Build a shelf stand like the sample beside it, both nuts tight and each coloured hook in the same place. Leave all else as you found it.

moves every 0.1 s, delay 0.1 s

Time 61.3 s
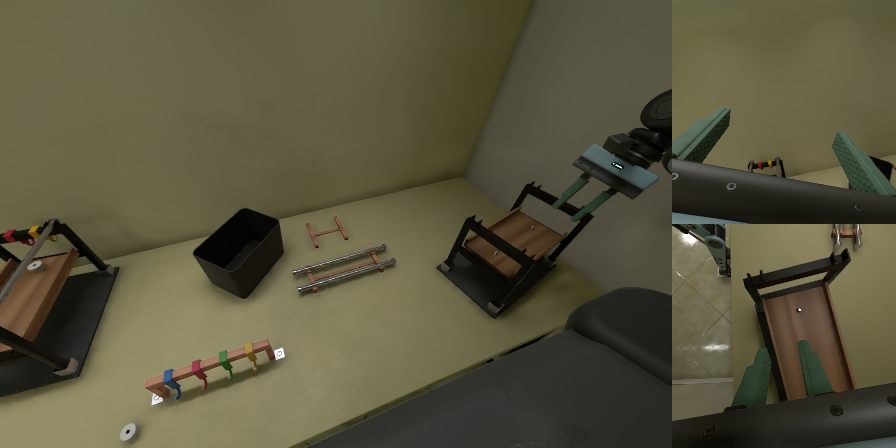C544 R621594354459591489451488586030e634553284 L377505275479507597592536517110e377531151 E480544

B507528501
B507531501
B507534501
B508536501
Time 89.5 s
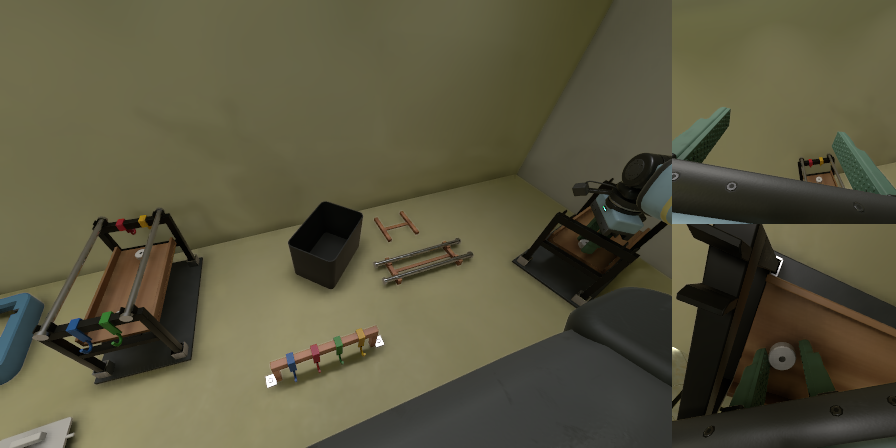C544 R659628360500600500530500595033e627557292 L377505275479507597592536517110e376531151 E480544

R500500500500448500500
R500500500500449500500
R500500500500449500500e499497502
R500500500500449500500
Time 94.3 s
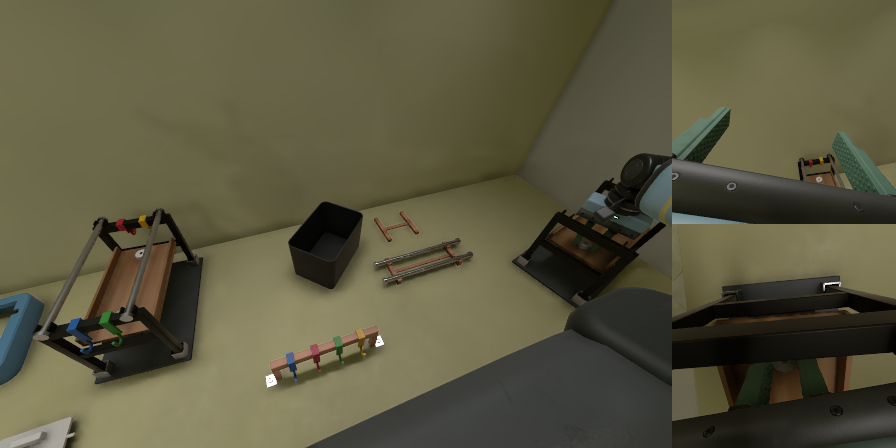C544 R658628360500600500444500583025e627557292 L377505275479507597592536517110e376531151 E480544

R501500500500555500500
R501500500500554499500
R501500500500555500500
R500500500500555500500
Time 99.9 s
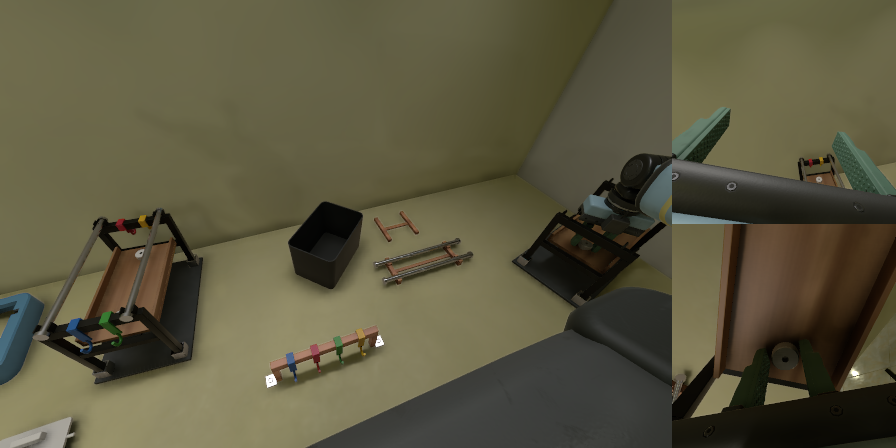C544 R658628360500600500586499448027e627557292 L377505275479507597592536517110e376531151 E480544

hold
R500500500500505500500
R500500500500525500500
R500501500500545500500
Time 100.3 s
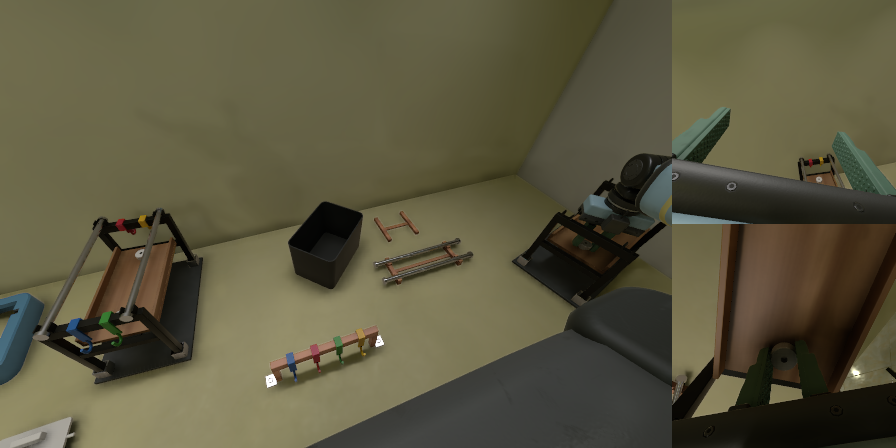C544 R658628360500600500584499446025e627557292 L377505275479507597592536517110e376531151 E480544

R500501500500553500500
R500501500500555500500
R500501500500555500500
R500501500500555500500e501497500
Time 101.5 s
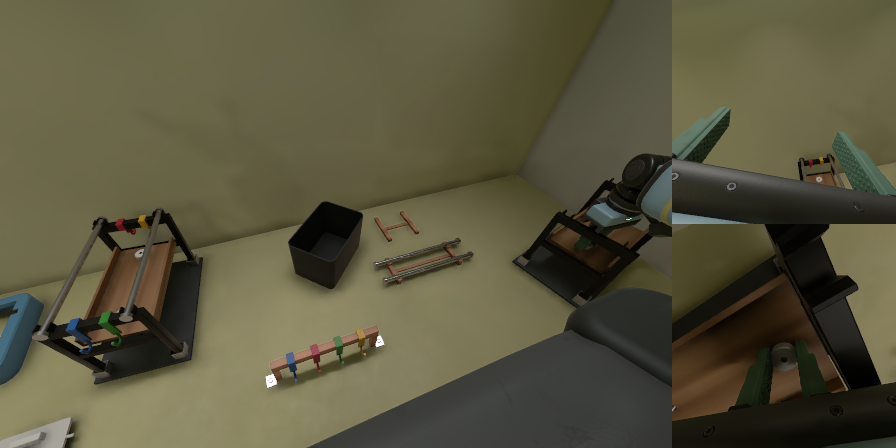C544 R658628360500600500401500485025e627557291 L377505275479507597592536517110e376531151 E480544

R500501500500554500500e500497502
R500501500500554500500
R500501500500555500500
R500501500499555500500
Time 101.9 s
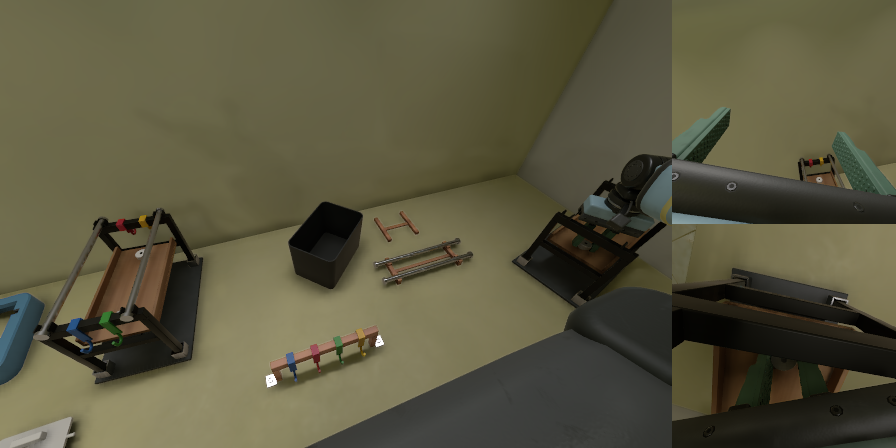C544 R658628360500600500422500563025e627557292 L377505275479507597592536517110e376531151 E480544

R500501500500555500500
R500501500500555500500
R500501500500555500500
R500501500500555500500
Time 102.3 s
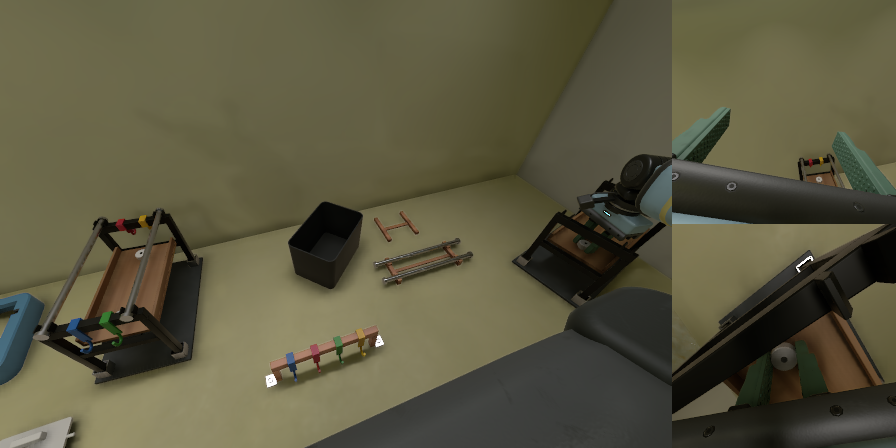C544 R658628360500600500495500600025e627557292 L377505275479507597592536517110e376531151 E480544

R500501500500555500500
R500501500500555500500
R500501500500554500500e500497501
R500501500500555500500
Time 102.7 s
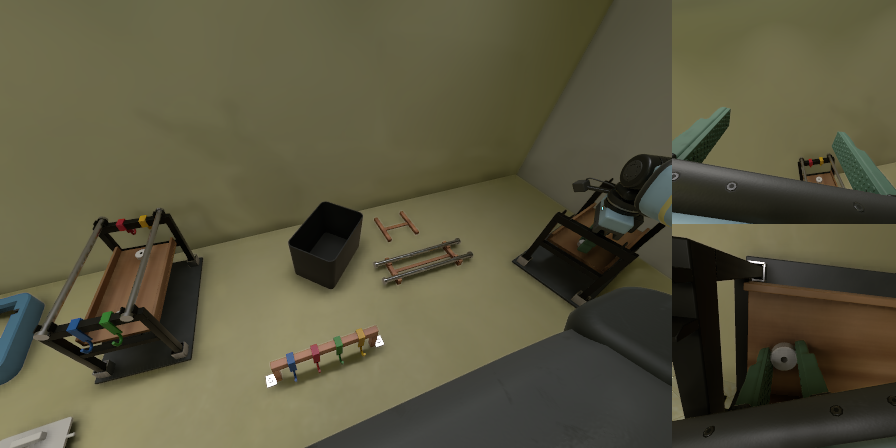C544 R658628360501600500570500571025e627557292 L377505275479507597592536517110e376531151 E480544

R500501500500555500500
R500501500500549500500
R500501500500529500500
R500501500500510500500
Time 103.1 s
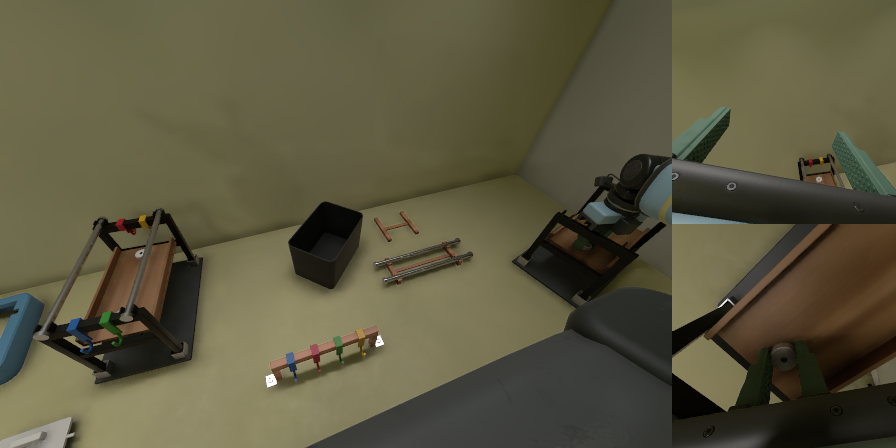C544 R658628360501600500600499494025e626557292 L377505275479507597592536517110e376531151 E480544

hold
hold
R500501500500500500510
R500501500500500500508
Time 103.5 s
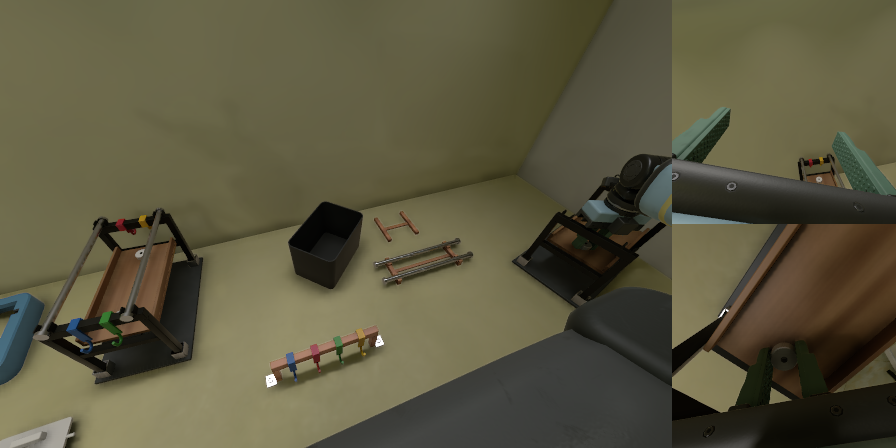C544 R658628360501600500599499490025e627557292 L377505275479507597592536517110e376531151 E480544

hold
hold
R500499500500494500500
R500500500500475500500
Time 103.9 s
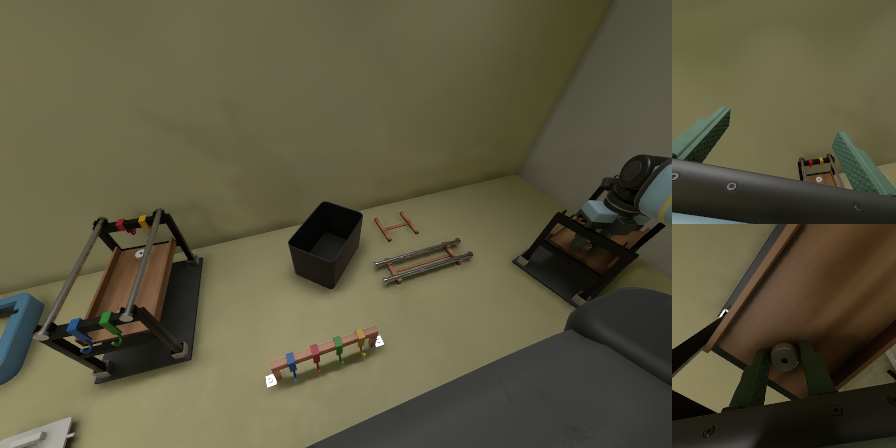C544 R658629360501600500599499490033e626557292 L377505275479507597592536517110e376531151 E480544

R500500500500456500500
R500500500500448500500
R500500500500447501500
R500500499500447501500
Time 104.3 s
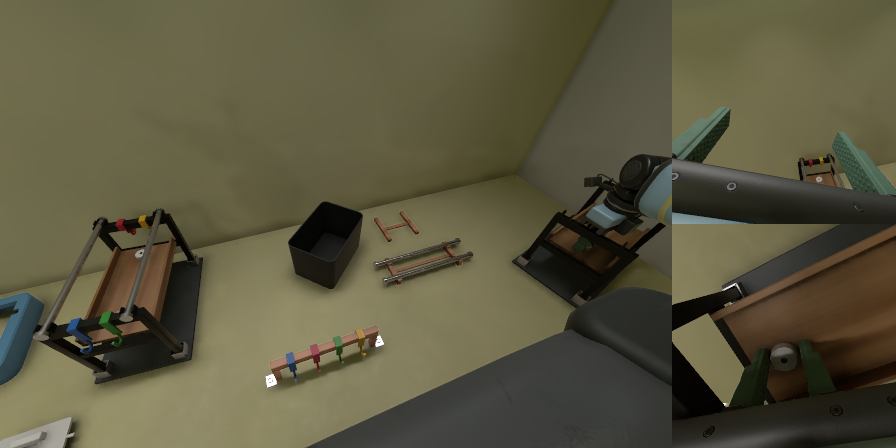C544 R658628360501600500590499544033e627557292 L377505275479507597592536517110e376531151 E480544

R500500500500446500500e500497500
R501500500500446500500
R500500500500447500500
R500501500500447500500
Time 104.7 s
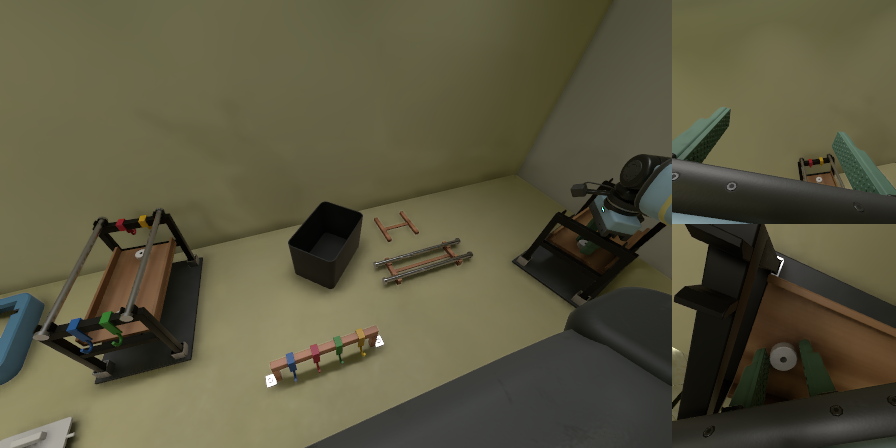C544 R658628360500600500529500596033e626557292 L377505275479507597592536517110e376531151 E480544

R500500500500447500500
R500500500500447500500
R500500500500447500500
R500500500500447500500
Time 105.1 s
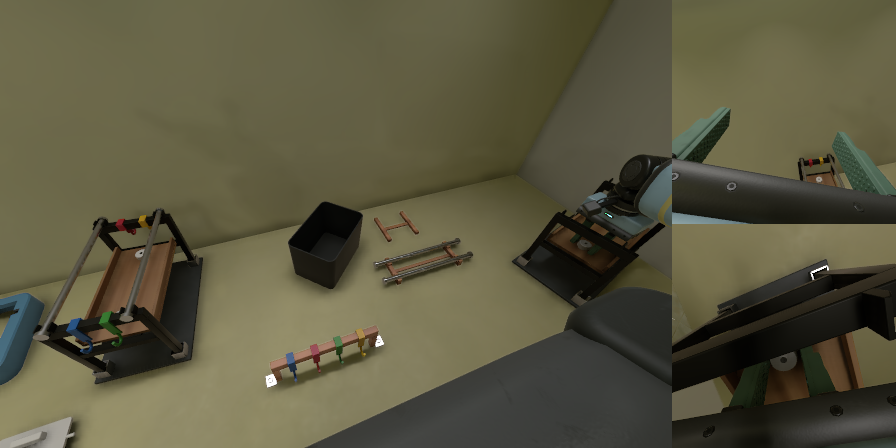C544 R658629360501600500451500587033e627557292 L377505275479507597592536517110e376531151 E480544

R500500500500446500500
R500500500500446500500e500497501
R500500500500447500500
R500499500500447500500
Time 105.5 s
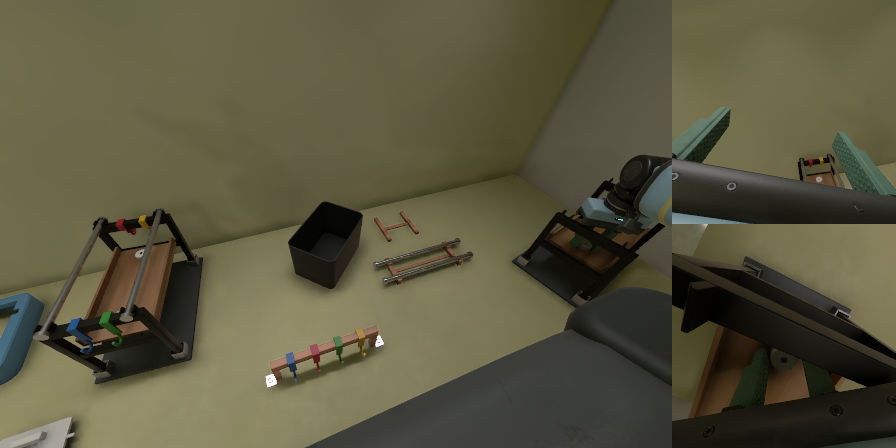C544 R658629360501600500403501524033e627557292 L377505275479507597592536517110e376531151 E480544

R500500500500447500500
R500500500500447500500
R500501500500452500500
R500501500500471500500
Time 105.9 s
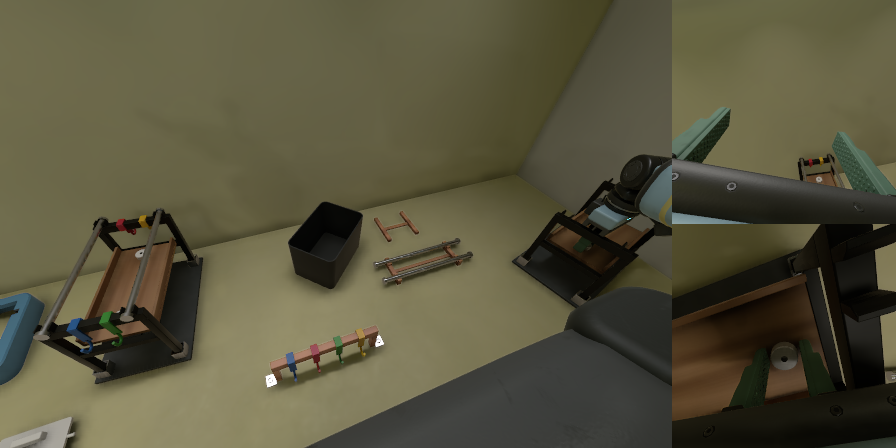C544 R658629360500600500415501447033e627557292 L377505275479507597592536517110e376531151 E480544

hold
R500500500500499500500
R500500500500500500467
hold
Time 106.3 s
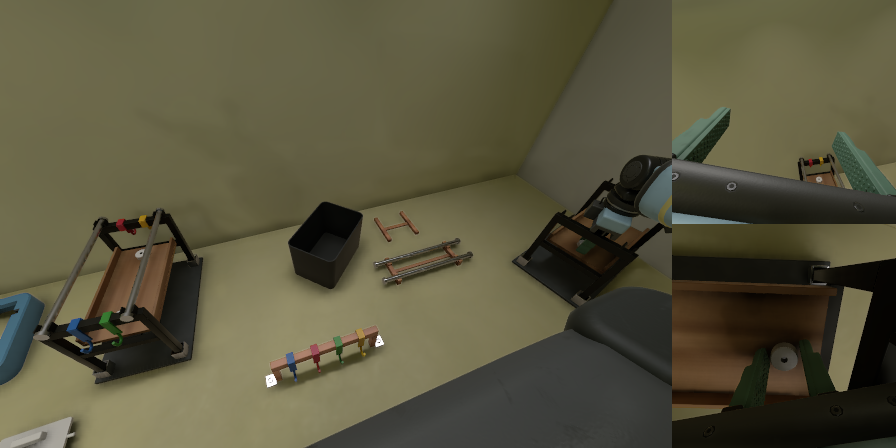C544 R658629360500600500432500427033e627557292 L377505275479507597592536517110e376531151 E480544

hold
hold
R500500500500505500500
R500500500500525500500
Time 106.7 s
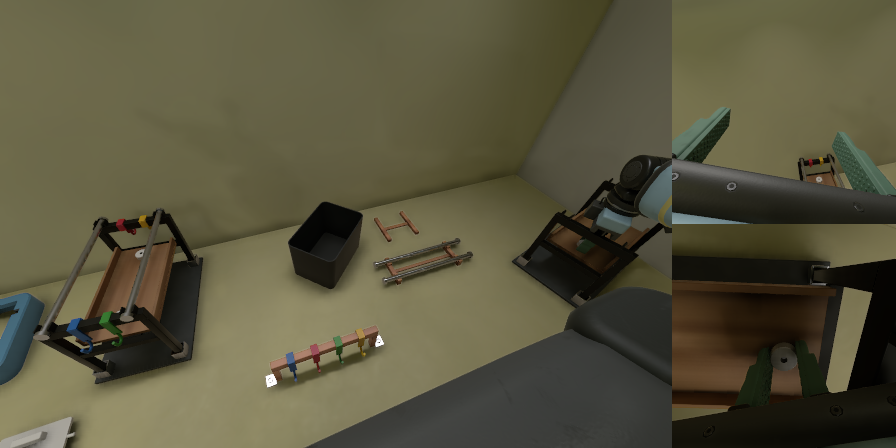C544 R658629360500600500432500427026e627558292 L377505275479507597592536517110e376531151 E480544

R500500500500544500500
R500500500500552500500
R500500500500553500500e500497501
R500499500500554500500
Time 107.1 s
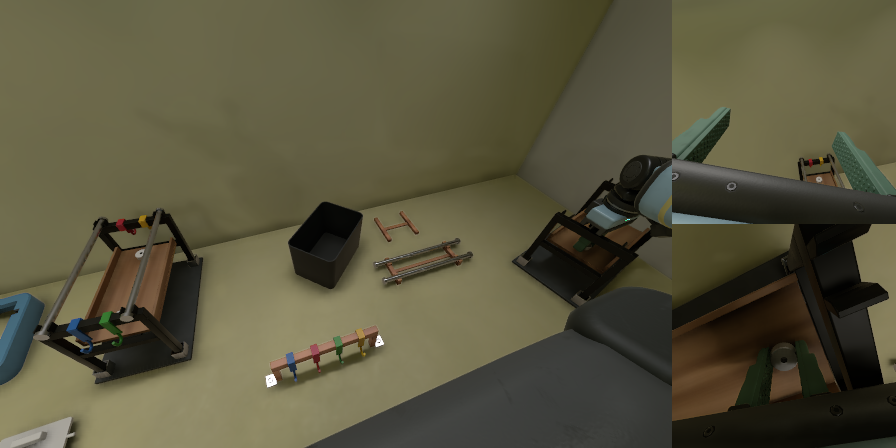C544 R658629360501600500403501474025e627558291 L377505275479507597592536517110e376531151 E480544

R500499500500554500500
R500499500500553500500
R500499500500553500500
R500499500500553500500
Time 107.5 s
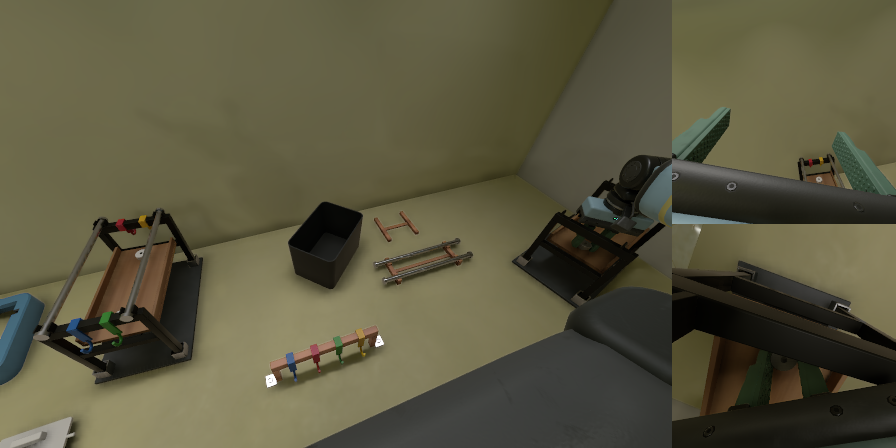C544 R658629360501600500420501561025e626557292 L377505275479507597592536517110e376531151 E480544

R500500500500554500500
R500499500500554500500
R500499500500553500500
R500499500500553500500e500497500
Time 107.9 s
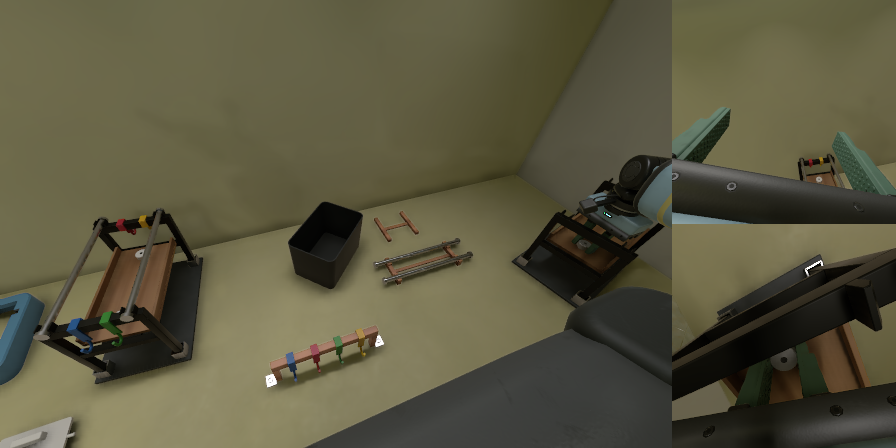C544 R658629360501600500479500598025e626558292 L377505275479507597592536517110e376531151 E480544

R500499500500554500500
R500499500500555500500
R500500500500495500500
R500500500500473500500
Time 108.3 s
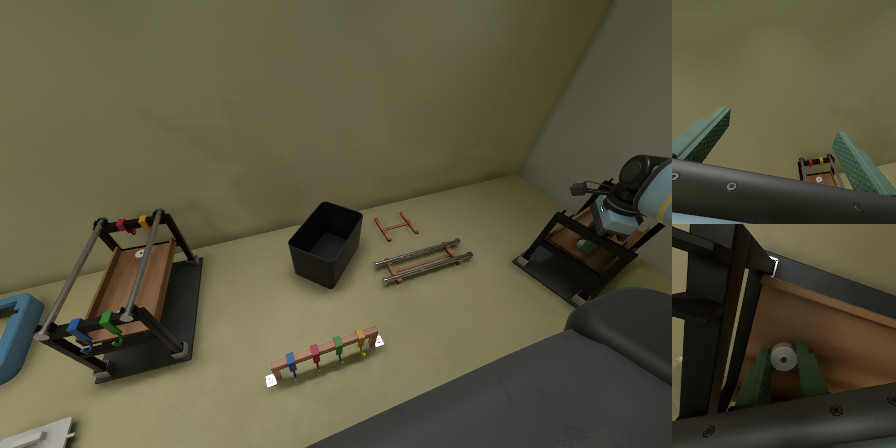C544 R658629360501600499555500583025e626557292 L377505275479507597592536517110e376531151 E480544

hold
hold
hold
R500500500500509500500
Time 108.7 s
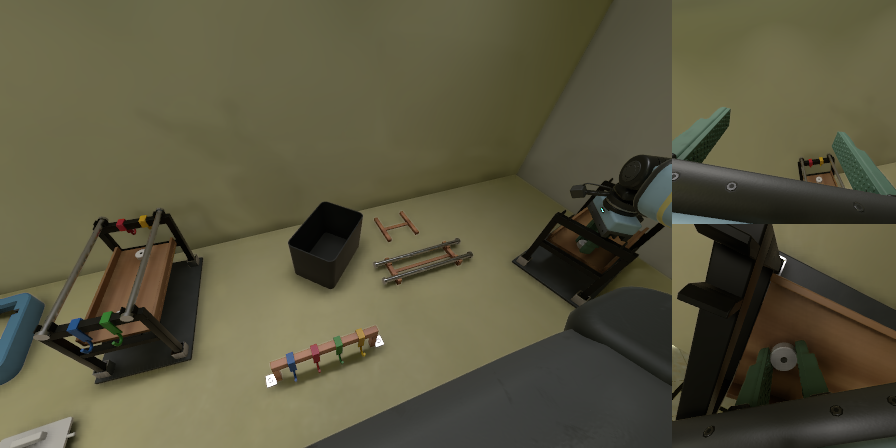C544 R658629360501600500535500594025e626557292 L377505275479507597592536517110e376531151 E480544

R500500500500521500500
R500500500500527500500
R500500500500526500500
R500500500500517500500
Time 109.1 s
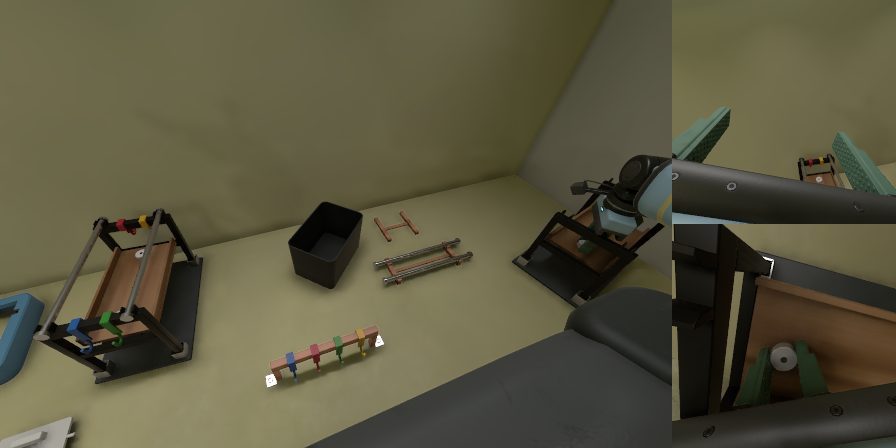C544 R658629360501600500556500583025e626558292 L377505275479507597592536517110e376531151 E480544

R500500500500508500500
R500500500500500500500
hold
hold
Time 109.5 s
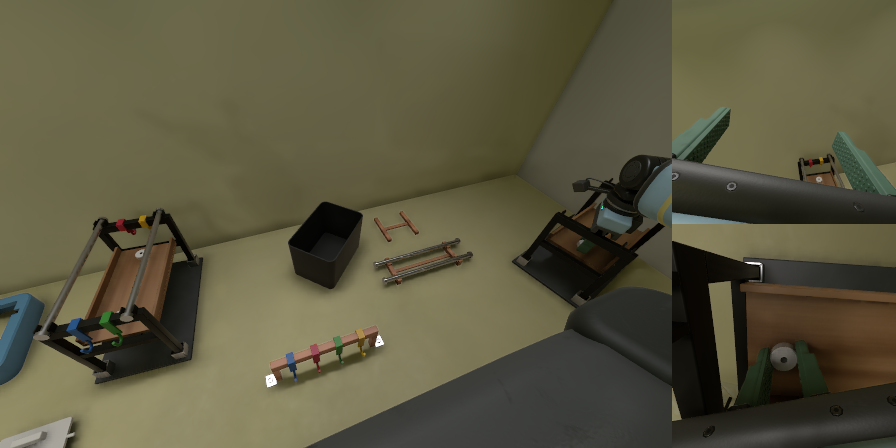C544 R658629360500600500566500575025e626558292 L377505275479507597592536517110e376531151 E480544

hold
hold
R500500500500499500510
hold
R500500500500500500500
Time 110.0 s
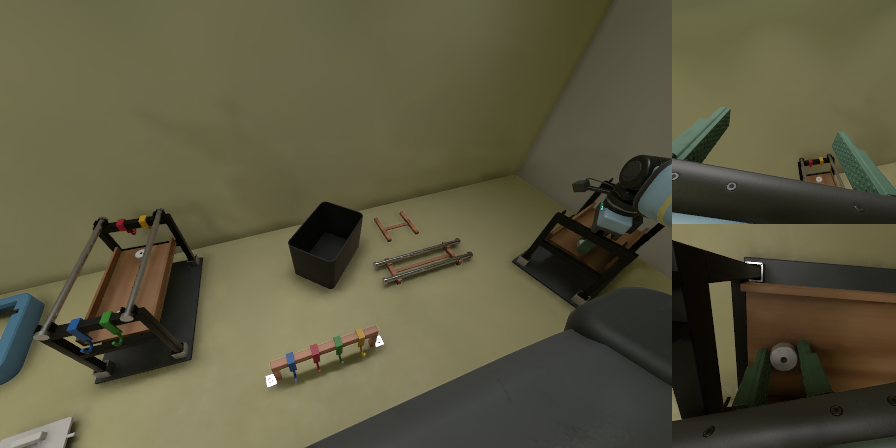C544 R658629360500600500565500576035e626558292 L377505275479507597592536517110e376531151 E480544

hold
hold
R500497500
R500494500
R500489500
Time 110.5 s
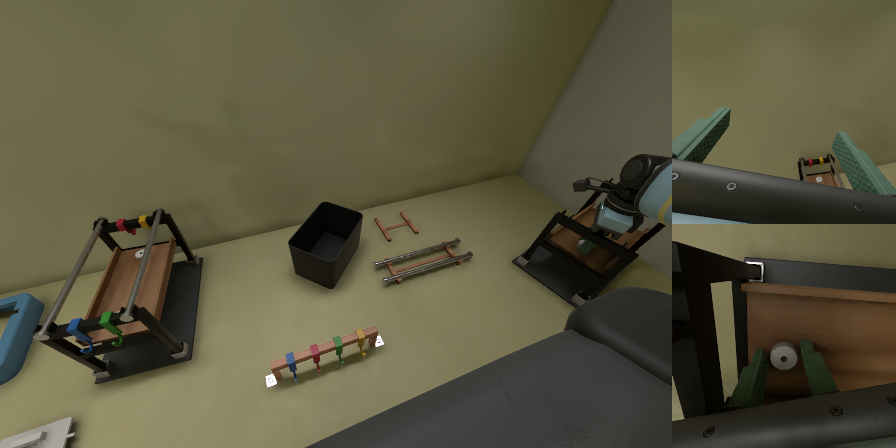C544 R658628360500600500565500576035e626557292 L377505275479507597592536517110e376531151 E480544

R500483500
R500475500
R500469500
R500465500
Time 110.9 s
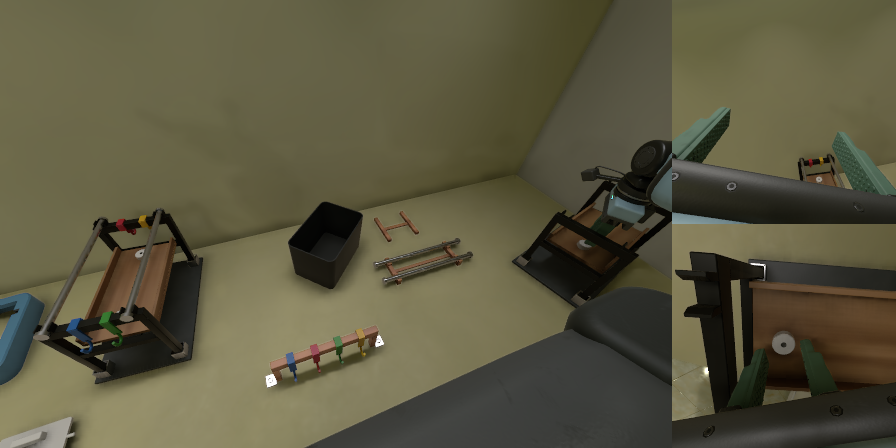C544 R658619360500600500565500576035e628555290 L377505275479507597592536517110e376531151 E480544

R500463499
R500466499
R500471500
R500479500
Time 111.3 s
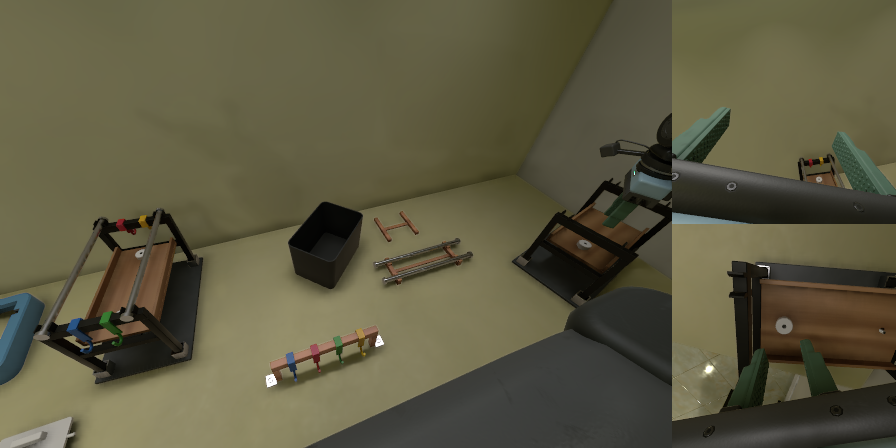C544 R658604360500600500565500576035e630550288 L377505275479507597592536517110e376531151 E480544

R500487501
R500494500
hold
hold
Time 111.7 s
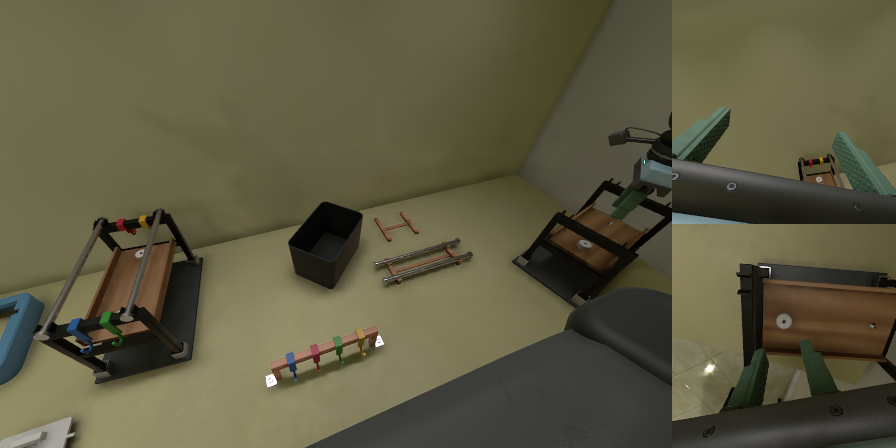C544 R658599360500600500565500576035e630548289 L377505275479507597592536517110e376531151 E480544

R500500500
B498500507
B494501522
B489501538
B485502552
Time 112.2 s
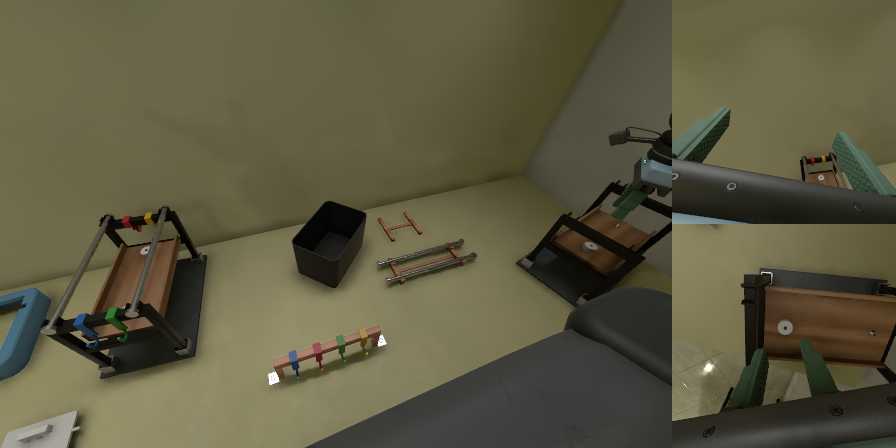C544 R658599360500600500565500576035e630548288 L377505275479507597592536517110e376531150 E480544

B482502561
B482502564
B482501562
B484501555
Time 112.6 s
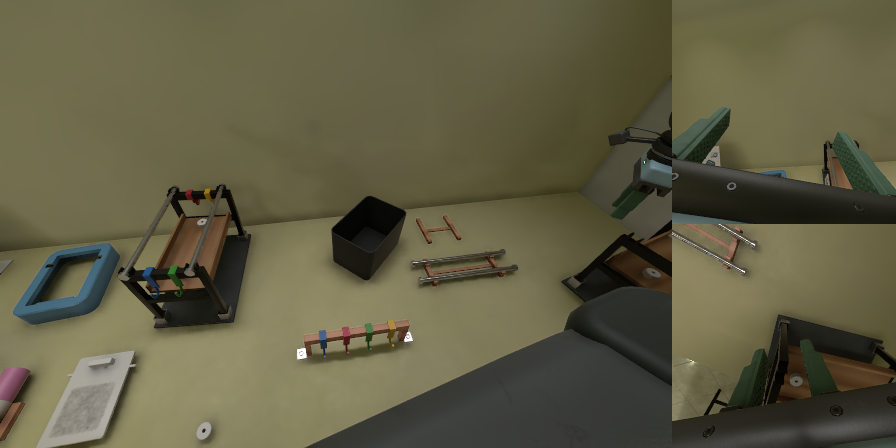C544 R658599360500600500565500576035e630548289 L377505275479507598592536517110e376531151 E480544

B488501543
B493501527
hold
hold
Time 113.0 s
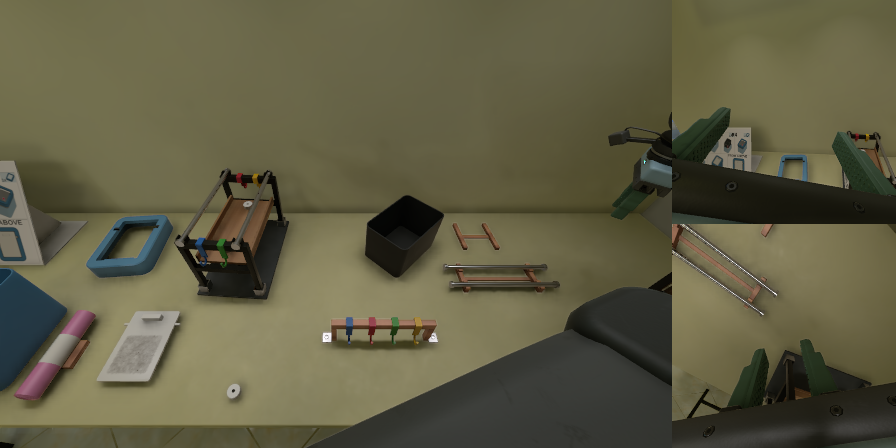C544 R658599360500600500565500576035e630548289 L377505275479507598592536517110e376531151 E480544

hold
hold
hold
hold
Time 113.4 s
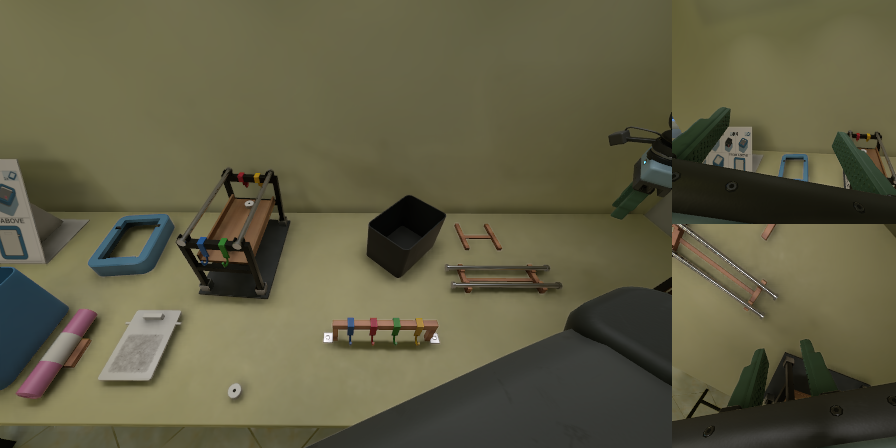C544 R658599360500600500565500576035e630548289 L377505275479507597592536517110e376531151 E480544

hold
R499500500500500500517
R495501499500499500500
R490502496500497500500
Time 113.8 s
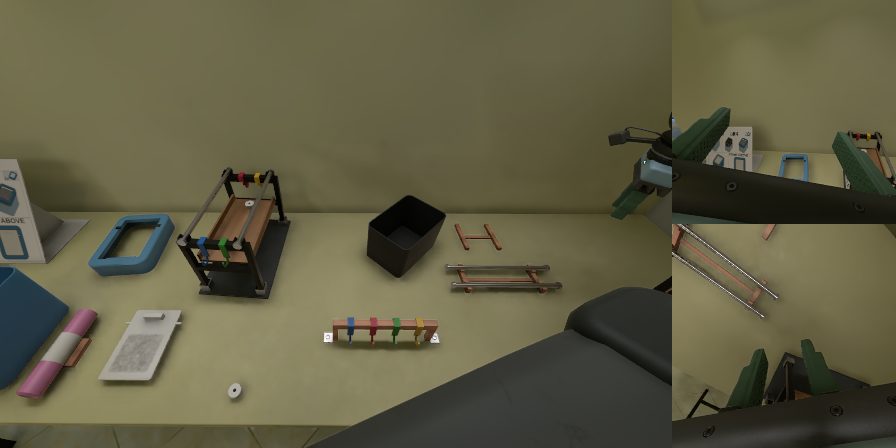C544 R658599360500600500565500576044e630548288 L377505275479507597592536517110e376531151 E480544

R481504493500494500500
R471506490500492500500
R461509486500489500500
R453510483500487501500
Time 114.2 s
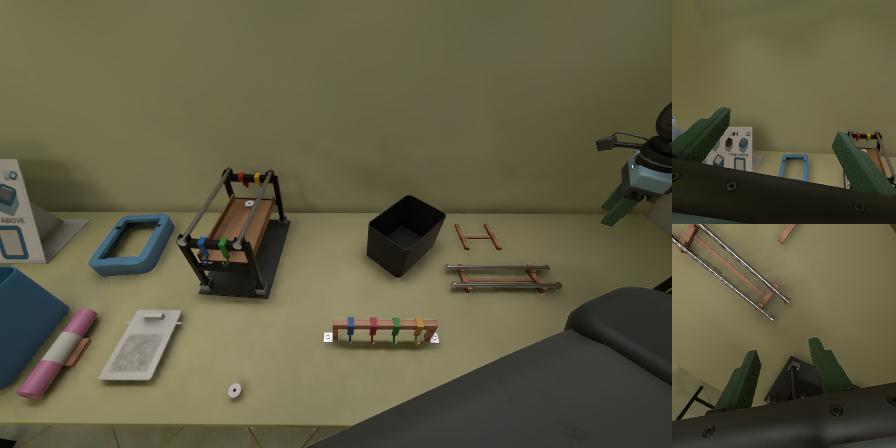C544 R650600357501600500559500581052e634547282 L377505275479507597592536517110e376531151 E480544

R448511481500486501500
R445511481500485501500
R445511481499485501500
R445512481499485500500
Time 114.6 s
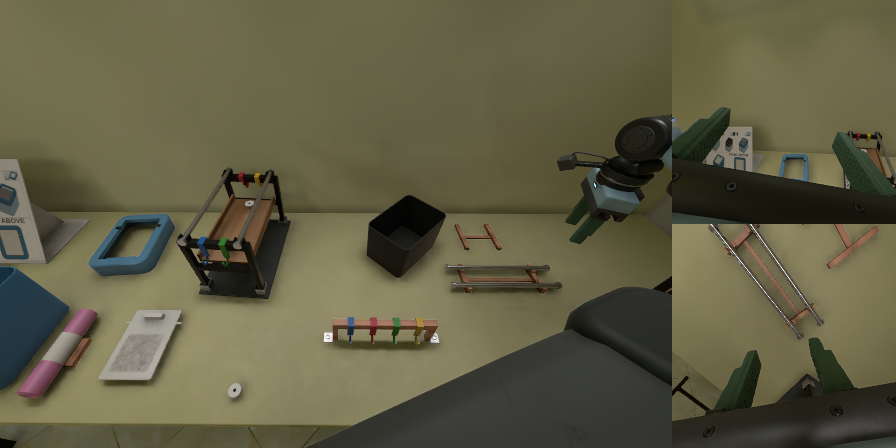C544 R627605350501600500540500592052e638544274 L377505275479507597592536517110e376531151 E480544

R445512481500484500500
R445511481500484501500
R445511481500485501500
R446511481500485501500
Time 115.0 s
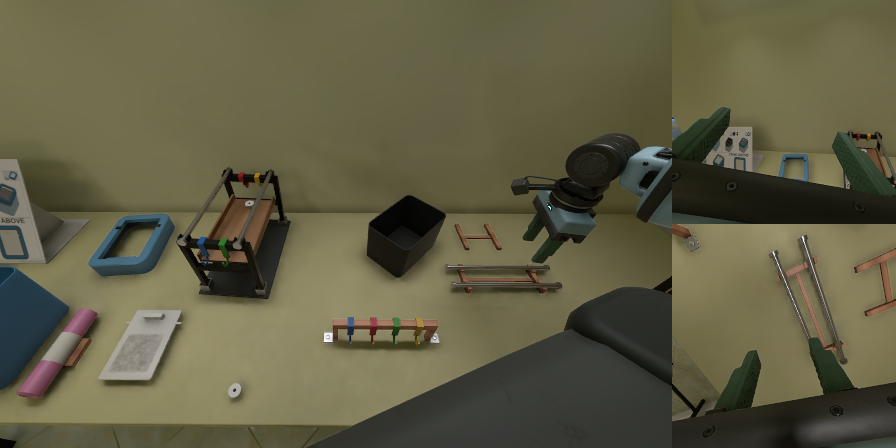C544 R603610342501600500518500598052e638544274 L377505275479507597592536517110e376531151 E480544

R446511481500485501500
R447511482500485500500
R447511482500485500500e485515525
R446511482500485500500
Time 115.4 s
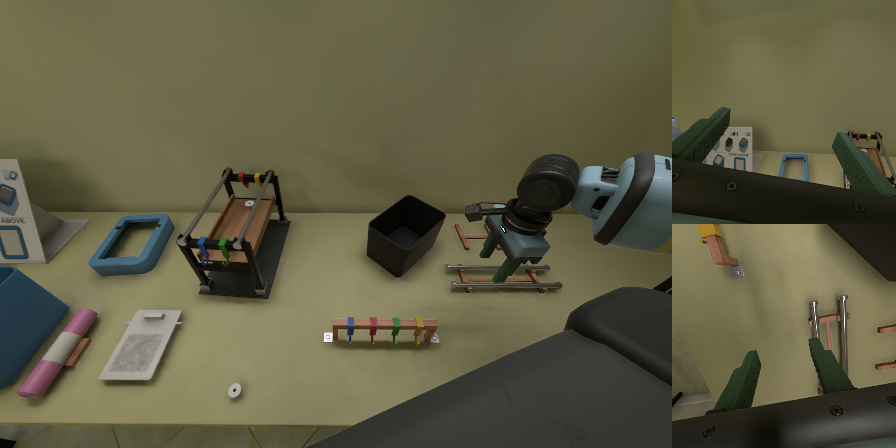C544 R579615333501600500494500600052e634550281 L377505275479507597592536517110e376531151 E480544

R447510482500485500500
R447511481499485500500
R447511481499485501500
R447511481500485501500
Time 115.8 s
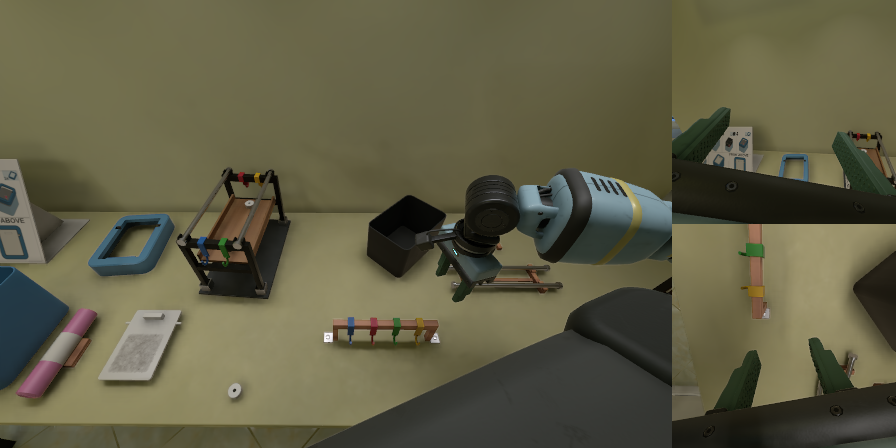C544 R552621324501600500469501595052e621561297 L377505275479507597592536517110e376531151 E480544

R447511482500485500500
R446511482500485500500
R447511482500485500500e453519525
R448511482500485500500e451517522
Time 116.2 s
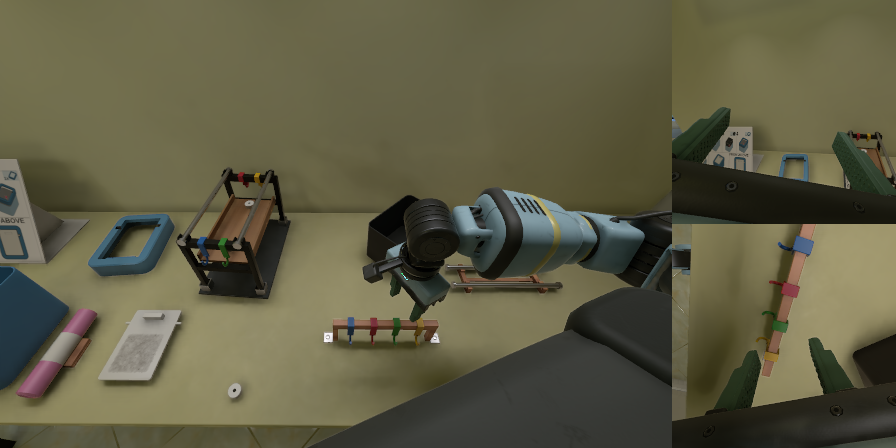C544 R529626316501600499448501585052e602571309 L377505275479507597592536517110e376531151 E480544

R448510482500486501500e450516517
R450511482500486501500
R451510483500486501500
R452510483500487500500
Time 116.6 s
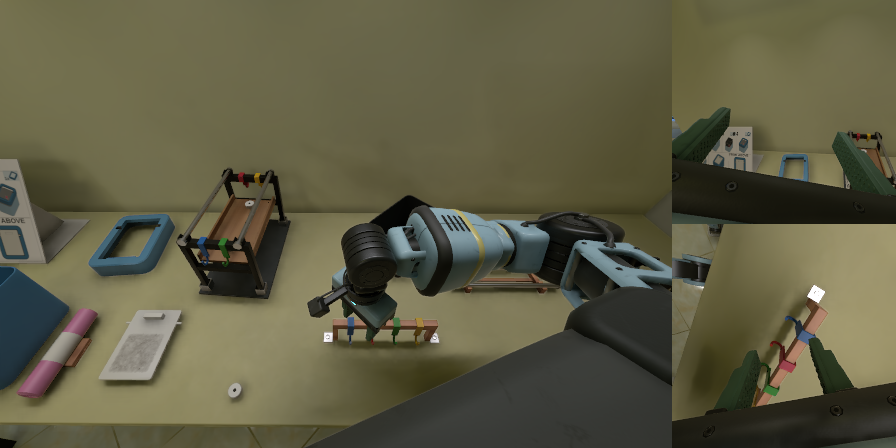C544 R508630310500600500432501573052e585577315 L377505275479507597592536517110e376531151 E480544

R452509484500487500500
R454510484500487500500e451506502
R454510484500487501500e452503499
R453509484500487501500
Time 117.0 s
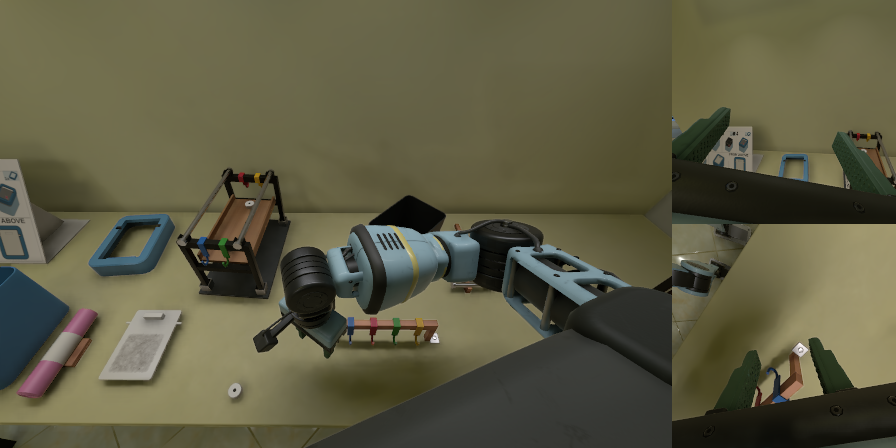C544 R487635302501600499419501558052e562582317 L377505275479507597592536517110e376531151 E480544

R453509484500487501500
R454510484500487500500
R455509484500487500500
R458508485500488501500e459497486
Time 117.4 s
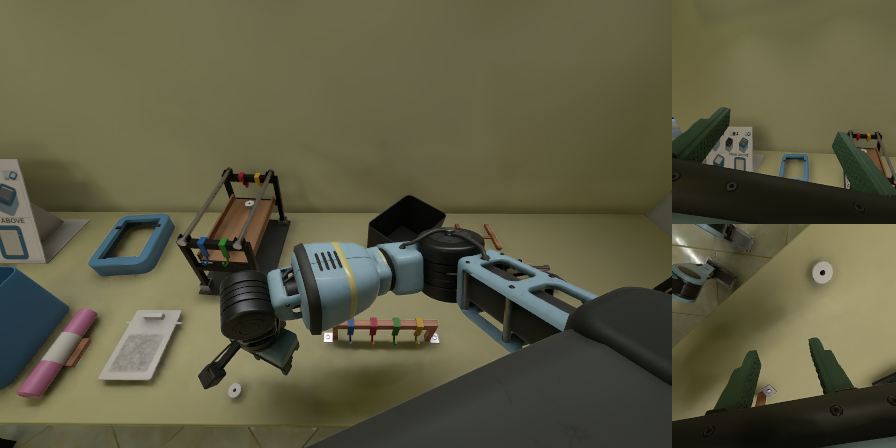C544 R466639295501600499409501541052e541583313 L377505275479507597592536517110e376531151 E480544

R465507488501490501500
R472505491501492501500
R481504493500495501500
R488502496500497500500
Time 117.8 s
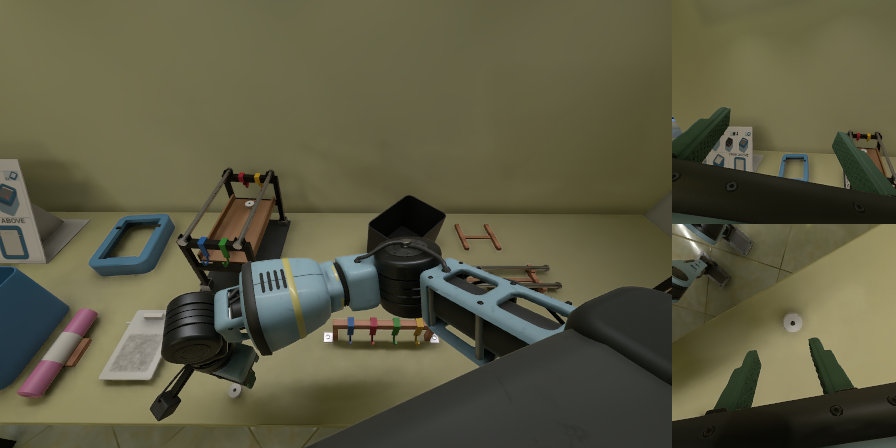C544 R450642290501600500403501526052e525583307 L377505275479507597592536517110e376531151 E480544

R495501498
hold
hold
hold
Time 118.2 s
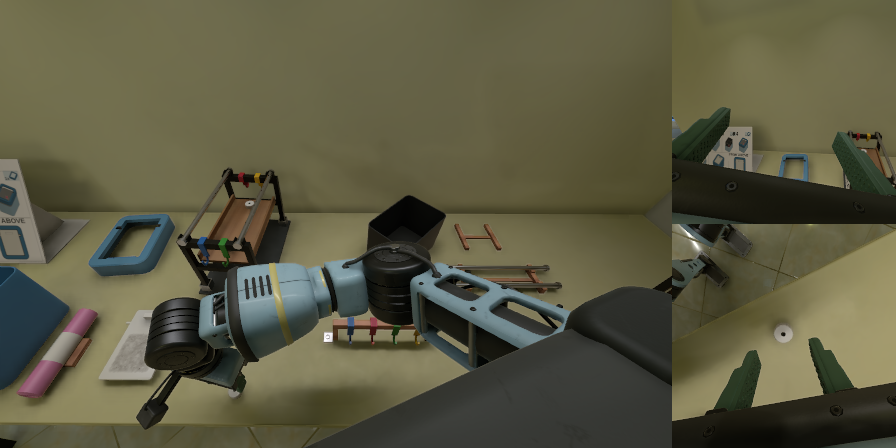C544 R447643289501600500403501523052e522583305 L377505275479507597592536517110e376531151 E480544

R500504500
R500508500
R500514500
R500519500500499501500
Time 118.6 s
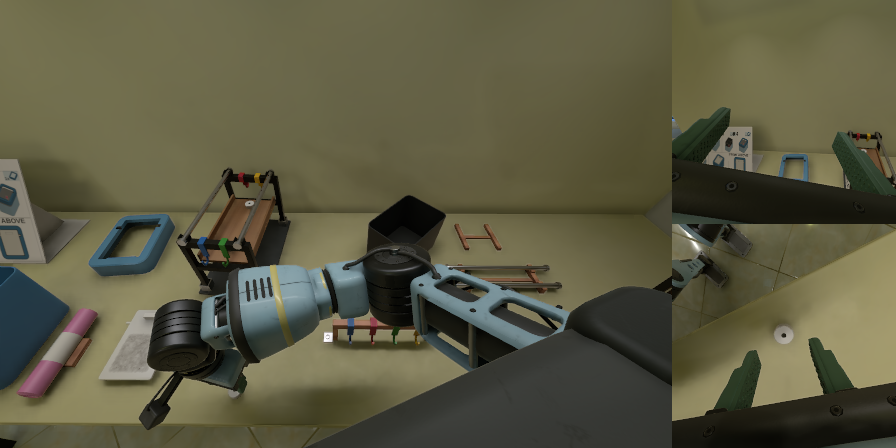C544 R447645289501600500403501523052e522583305 L377505275479507597592536517110e376531151 E480544

R500521500
R500520500
R500517500
R500514500
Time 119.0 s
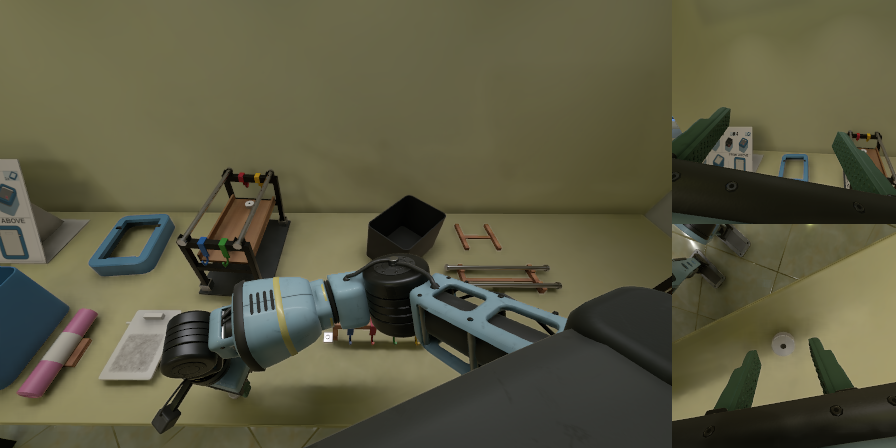C544 R447653289500600500402500522052e522587302 L377505275479507597592536517110e376531151 E480544

R500510500
R500506500e499500500
hold
R500501500
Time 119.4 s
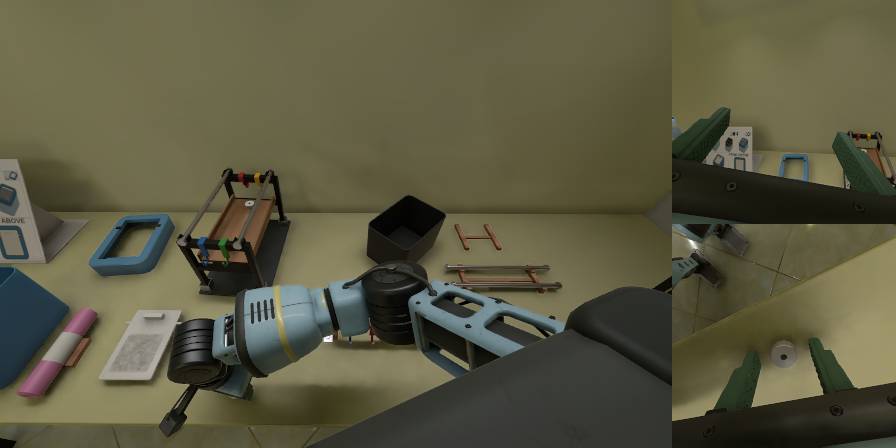C544 R447658289500600500402500522052e522589301 L377505275479507597592536517110e376531151 E480544

hold
R500500500499500500460
R500499500499500500460
R500500500500500500460
